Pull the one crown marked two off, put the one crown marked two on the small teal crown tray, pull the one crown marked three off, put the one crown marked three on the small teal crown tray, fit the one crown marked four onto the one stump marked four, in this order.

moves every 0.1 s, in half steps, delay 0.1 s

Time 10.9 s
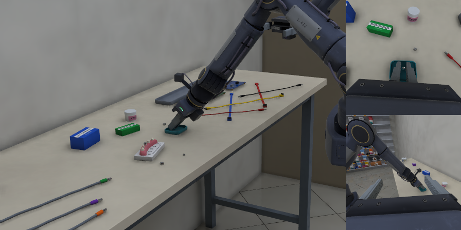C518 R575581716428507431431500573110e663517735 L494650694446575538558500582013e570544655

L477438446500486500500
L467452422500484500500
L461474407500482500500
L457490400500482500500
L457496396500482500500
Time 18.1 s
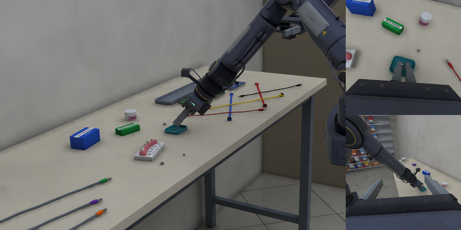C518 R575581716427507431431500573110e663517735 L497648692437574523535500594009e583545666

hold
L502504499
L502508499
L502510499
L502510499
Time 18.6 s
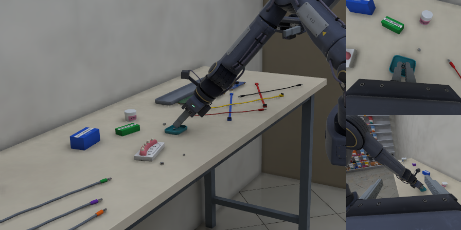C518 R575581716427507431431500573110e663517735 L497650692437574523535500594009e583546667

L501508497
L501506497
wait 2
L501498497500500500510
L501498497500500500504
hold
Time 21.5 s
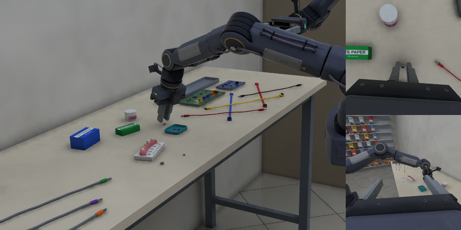C518 R575581716428507431431500573110e663517735 L486651710478594526577500564017e544567637

L501502497
L501506497
L501508497500498500500
L501506497
L502506499
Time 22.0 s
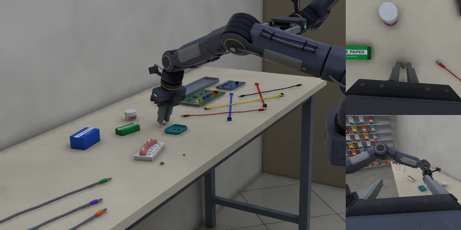C518 R575581716427507431431500573110e663517735 L486652710478594526577500564017e544568637

L502506499
hold
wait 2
L501498497500500500483
hold
hold
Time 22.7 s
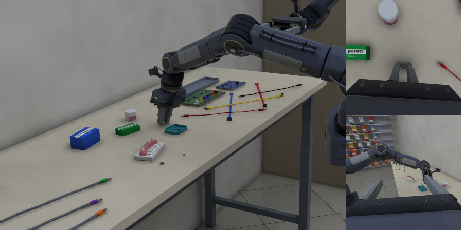C518 R575581716428507431431500573110e663517735 L486653710478594526576500564017e544569637

hold
hold
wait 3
L502476499
L501454493500496500500
L495442466500486500500
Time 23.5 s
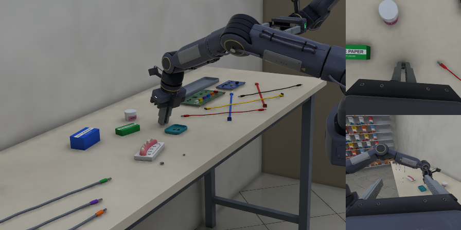C518 R575581716428507431431500573110e663517735 L486652710478594526576500564010e544568637

L488444436500476500500
L481460412500470500500
L480478397500466500500
L480488392500464500500e508456452
L481492394500464500500e510462460
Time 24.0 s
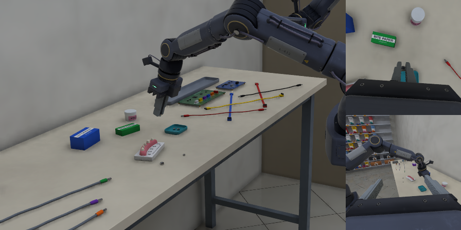C518 R575581716428507431431500573110e663517735 L481640689472594520557500582010e546552623

L480496397500462500500e509470463
L481498399499464498500e509478466
L482498396499464498500
L482498396500464500500
L480498392500464500500
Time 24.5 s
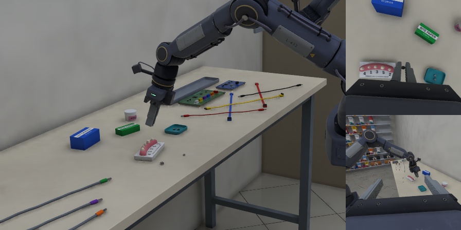C518 R575581716428507431431500573110e663517735 L476640664468594510530500595010e548546615

L481500394500466500500
L484504404500472500500
L485508419498478501500
L493520449498484501500
L497526474500490500500
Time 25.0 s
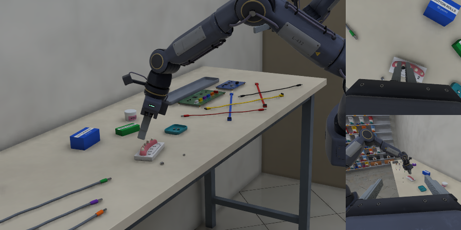C518 R575581716428507431431500573110e663517735 L471641638466594501501500600010e549543606

L501518493
L501506497
hold
hold
L503500501
L503502501
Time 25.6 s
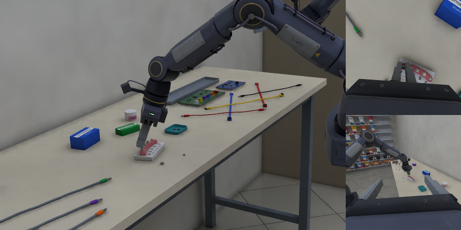C518 R575581716428507431431500573110e663517735 L471645635466594499497500600010e548545605

L502504499
L502504499
L502504499
L502506499
L502504499
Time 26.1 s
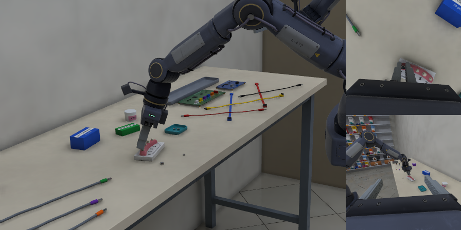C518 R575581716427507431431500573110e663517735 L471646635466594499497500600010e548546606

L502504499
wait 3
L502504499500500500510
L502504499500500500505
L502506499
hold
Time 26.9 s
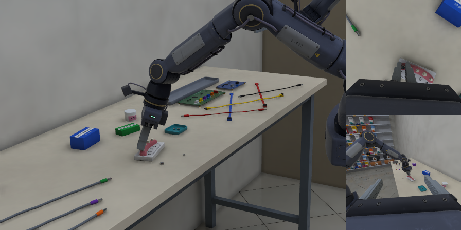C518 R575581716428507431431500573110e663517735 L471647635466594499497500600010e548546606

hold
hold
hold
L500490500e502494508
L502476499500500500535e507488505
L504458500
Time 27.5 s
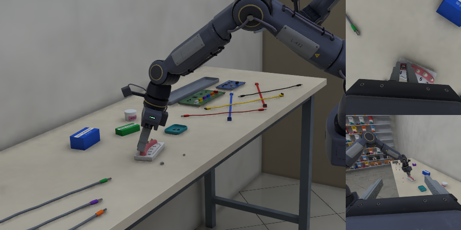C518 R575581716428507431431500573110e663517735 L471647635466594499497500600015e548546606

L512444500
L525436500
L538438499
L544448501
L542456502
